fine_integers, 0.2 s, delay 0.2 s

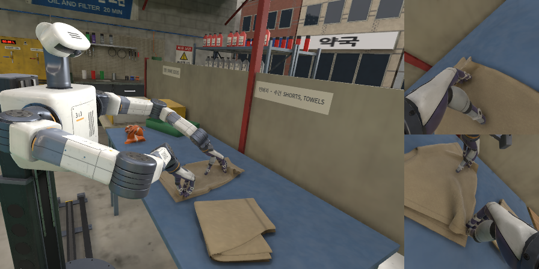R 497 71 35, 0 -1 -100, 86 51 -1, 0, tips 14 38 125, 21 51 126, 2 49 126, -13 47 122, -27 49 110. L 650 316 21, 2 -5 -100, -91 -41 0, 96, tips 15 11 123, 21 -102 125, 4 -104 125, -13 -104 122, -28 -102 104. Base. Camera 550 -807 580, 1 95 -30, 100 2 8
49707,7118,3468,15589,27250,-119,0,1370,3762,12503,2135,5090,12584,240,4887,12579,-1252,4700,12201,-2723,4939,10954,65032,31564,2111,26188,-16849,658,9600,1464,1066,12321,2094,-10238,12533,380,-10396,12543,-1280,-10445,12151,-2774,-10193,10360,0,0,0

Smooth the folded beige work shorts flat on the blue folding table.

49710,7117,3462,15588,27253,-118,29,2002,7842,10330,1763,2714,11358,474,3658,11894,-1251,4738,12200,-2711,4983,10951,67389,32795,2123,26184,-16863,678,9600,1473,1095,12334,2094,-10430,12518,387,-10403,12520,-1276,-10424,12168,-2771,-10229,10326,-8,14,1
